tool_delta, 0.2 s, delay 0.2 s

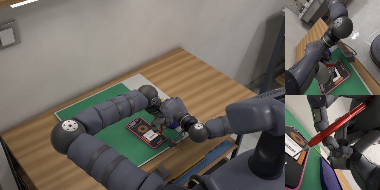R 108 960 1012, -26 64 73, -52 -72 45, 0, tips 35 65 102, 21 42 64, 5 40 64, -10 38 59, -22 38 55. L 88 941 869, -17 98 -5, -78 -17 -61, 0, tips 18 -37 106, 18 -57 108, 7 -45 62, -10 -43 56, -22 -42 51. Base. Camera 1796, 2 66 75, 100 -2 0

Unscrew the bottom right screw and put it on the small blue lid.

R500500500t500500500i500500501m500500500r500500500l500500500 L500497500505488573500t501492495i501507497m500500500r500500500l500500500
